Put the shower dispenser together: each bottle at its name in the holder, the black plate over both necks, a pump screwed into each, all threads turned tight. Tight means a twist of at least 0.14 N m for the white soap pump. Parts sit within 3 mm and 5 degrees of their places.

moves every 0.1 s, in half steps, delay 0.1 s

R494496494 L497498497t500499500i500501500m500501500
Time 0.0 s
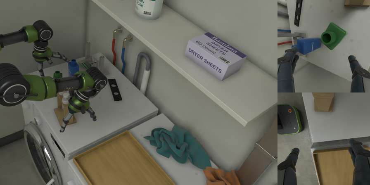C541 R469734453500600500580500560126t500425646i512574647m488574647e421648410 L424733541538588528429548448126t500575645i512426647m488426647e345671482

L497500494499496499500t500491500i500509500m500509500
L494500492494488497500t500488500i500512500m500512500
L493502484489478494500t500489500i500511500m500511500
L489504477483466492500t500489500i500511500m500511500
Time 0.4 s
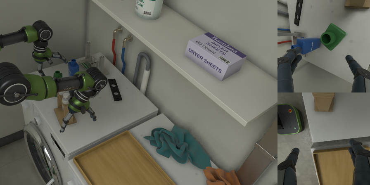C541 R469734453500600500580500560126t500425646i512574647m488574647e422647410 L424733540538588528432548444113t500566646i512436647m488436647e345671482

L486506469477454492500t500489500i500511500m500511500
L484502465472442492500t500489500i500511500m500511500
L486498463467436490500t500489500i500511500m500511500
L487494465466432492500t500489500i500511500m500511500
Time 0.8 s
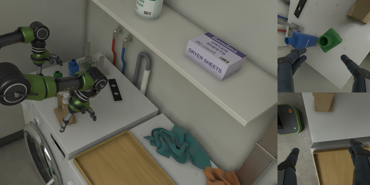C541 R469734453500600500580500560126t500425646i512574647m488574647e422647410 L422734535535590527453541422088t500553646i512448647m488448647e342673481

L491488469466430492500t500497500i500503500m500503500
L496484473466430494500t500486498i500511499m500511499
L500480477467428496500t500498500i500502500m500502500
L503478483467428499500t500485498i500512499m500512499
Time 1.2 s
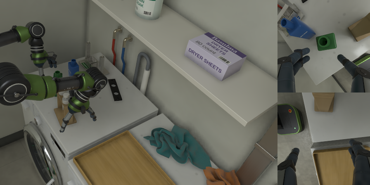C541 R469734453500600500580500560126t500425646i512574647m488574647e422647410 L421733530529593522492525403067t500542645i512458647m488458647e339676480

L508476489470428499500t500503500i500499500m500499500
L510474493472428500500t500503500
L513472496473426501500
L513472499476426501500
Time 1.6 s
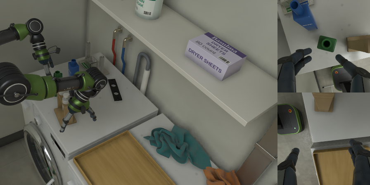C541 R469734453500600500580500560126t500425646i512574647m488574647e422647410 L422729528520597515534508406065t500541645i512460646m488460646e338676480

L514474500477426503500
L514476500480426503500
L516478501482424504500
L516478501484424504500
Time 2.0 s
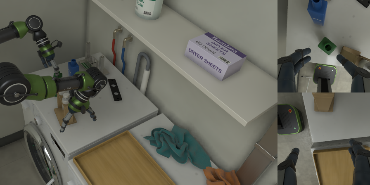C541 R469734453500600500580500560126t500425646i512574647m488574647e422647410 L425725528513599510571498430067t500543645i512459646m488459646e338676480

L516478501484422504500
L516478501487422504500
L514480503489424506500
L514484503490428507500
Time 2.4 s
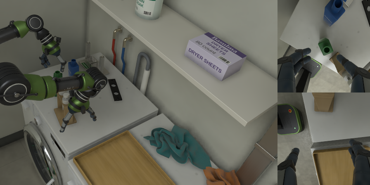C541 R469734453500600500580500560126t500425646i512574647m488574647e422647410 L428722529506600505595496469067t500543645i512459646m488459646e339676479

L514490503492436506500
L513500501493448504500
L508512500496462504500
L503522500497476503500
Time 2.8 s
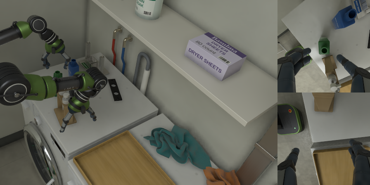C541 R469734453500600500580500560126t500425646i512574647m488574647e422647410 L430721530502600501600498506067t500543645i512459646m488459646e341676478

L500522497500486503500
L499514499
hold
hold
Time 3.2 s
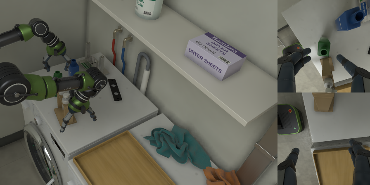C541 R469734453500600500580500560126t500425646i512574647m488574647e422647410 L431724530500600500599500514067t500543645i512459646m488459646e342675477

hold
hold
hold
L497496497
L496496496
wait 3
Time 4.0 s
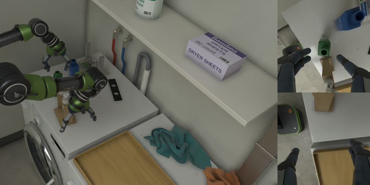C541 R469734453500600500580500560126t500425646i512574647m488574647e422647410 L430724529500600500599500514067t500543645i512459646m488459646e342675477

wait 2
L496498499 B501500499
L492498500 B502500499
L487498499 B503499498
L486498500 B504499498
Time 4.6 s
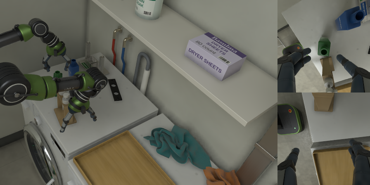C541 R469734453500600500580500559126t500425646i512574647m488574647e422647410 L431724529500600500599500514067t500543645i512459646m488459646e342676477

L482498499500498500500 B505499497
L479498499 B506499497
L473500499 B507498496
L472498500500498500500 B508498496
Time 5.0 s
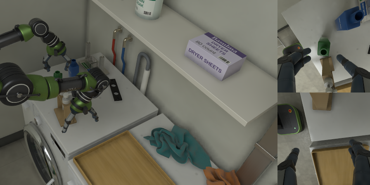C541 R471734453500600500581500559126t500425646i512574647m488574647e424647410 L431724529500600500599500514067t500543645i512459646m488459646e342677477

L469498500 B508498495
L466498501500496500500 B509498494
L462498499 B510498494
L460498498500496500500 B511498494
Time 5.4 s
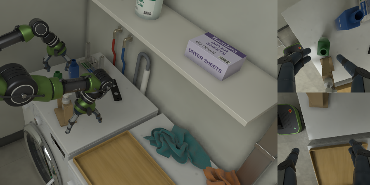C541 R476734452500600500582500558126t500425646i512574647m488574647e428647410 L431724529500600500599500514067t500543645i512459646m488459646e343680477

L458500498 B512497493
L455498502500496500500 B513497492
L452498502 B513497492
L450498501500496500500 B513497492
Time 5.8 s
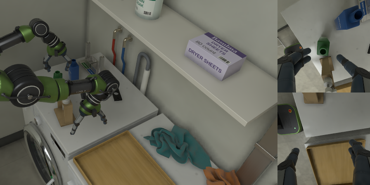C541 R481734450500600500583500556126t500425646i512574647m488574647e433647409 L432724529500600500599500514067t500543645i512459646m488459646e345683477

L446500500 B514497492
L445498499500496500500 B515497491
L443498501500496500500 B516497491
L443500501499494502500 B516496491
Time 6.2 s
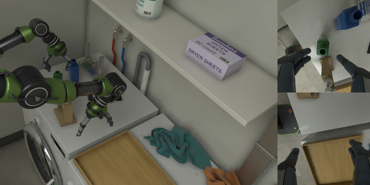C541 R488734449500600500584500554126t500425646i512574647m488574647e439647409 L432724529501600500599499513067t500543645i512459646m488459646e346686476

L442500503 B516496491
L439500501500496500500 B517496490
L436498499500496500500 B517496490
L438498500500494500500 B517496490
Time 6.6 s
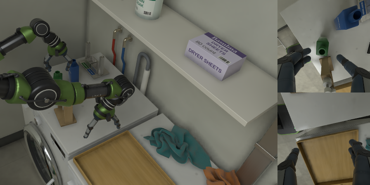C541 R496734447500600500586500552126t500425646i512574647m488574647e446647408 L432724529500600500599500513067t500543645i512459646m488459646e348689475

L438498501 B517496489
L436498500502496501500 B518496489
L436498501502496501500 B518496490
L436500501500494500500 B518496490
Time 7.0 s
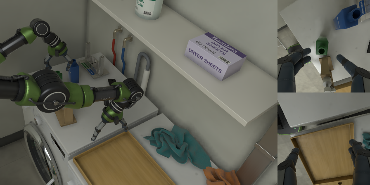C541 R505734444500600500587500549126t500425646i512574647m488574647e453647407 L433724529501600500599499513067t500543645i512459646m488459646e350692473

L434500500499494502500 B518496489
L434498501 B518496489
L436498500500496500500 B517496490
L437498501500496500500 B517496490
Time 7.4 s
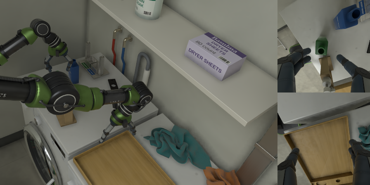C541 R513734441500600500589500546126t500425646i512574647m488574647e461647406 L433724529500600500599500513067t500543645i512459646m488459646e353693472

L437500502500494500500 B517497490
L438498501 B517497490
L440500502500494500500 B516496490
L441498501 B516496491
